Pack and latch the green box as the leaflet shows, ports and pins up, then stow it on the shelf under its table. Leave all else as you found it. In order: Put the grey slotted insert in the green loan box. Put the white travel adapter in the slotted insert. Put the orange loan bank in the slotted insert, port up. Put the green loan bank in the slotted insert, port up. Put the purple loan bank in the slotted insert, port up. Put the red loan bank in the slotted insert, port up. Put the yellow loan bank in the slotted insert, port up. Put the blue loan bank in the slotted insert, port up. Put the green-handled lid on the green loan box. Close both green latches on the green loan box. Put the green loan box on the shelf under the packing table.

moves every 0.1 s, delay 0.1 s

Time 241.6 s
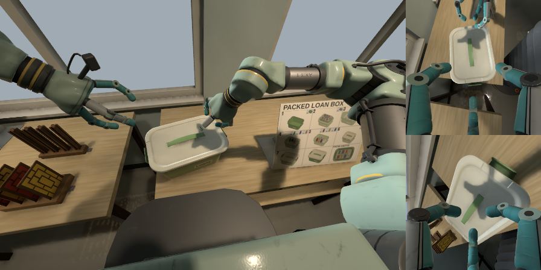C549 R507593343461587530529543414048t500468633i528516633m472516633e600543319 L447566320557579525563479425092t500554646i546473647m453473647e367526254 E491549

R512495500
hold
hold
hold
B500499500
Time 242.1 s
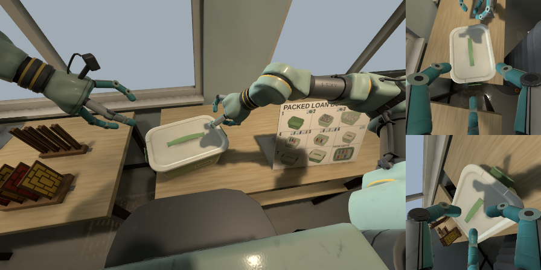C549 R514591344450579536524552418048t500468633i528516633m472516633e613548311 L447566321557579525563478425092t500554646i546473647m453473647e367526254 E491549

B503491500
B508478500
B512469501
B512469501
B509479500
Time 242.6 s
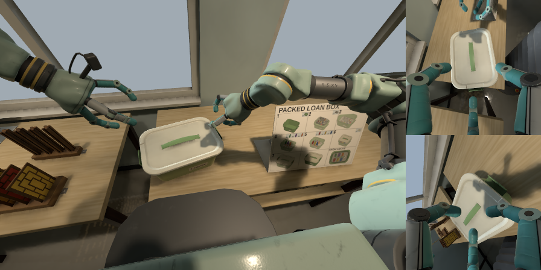C549 R515590345451579536524552418048t500468633i528516633m472516633e615549312 L448566321557578525563478425092t500554646i546473647m453473647e369525256 E491549

hold
hold
hold
hold
hold
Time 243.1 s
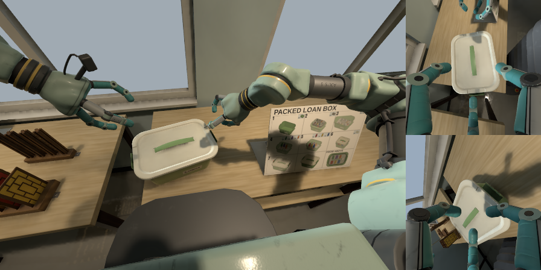C549 R514590343451579536524553418048t500468633i528516633m472516633e613548313 L447566320557578525563478425092t500554646i546473647m453473647e368526254 E491549

hold
hold
hold
hold
hold
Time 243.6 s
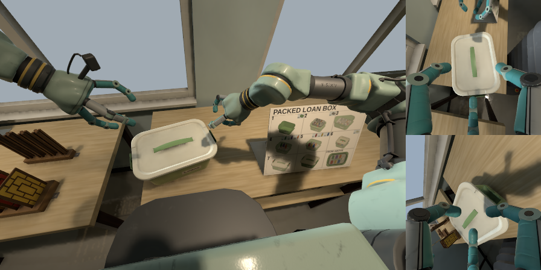C549 R514591344450579536524552418048t500468633i528516633m472516633e612548311 L447566320556579525563479425092t500554646i546473647m453473647e366526253 E491549

hold
hold
hold
hold
R502501500491513510500 L480499494515510504500t500508500i507496500m493496500
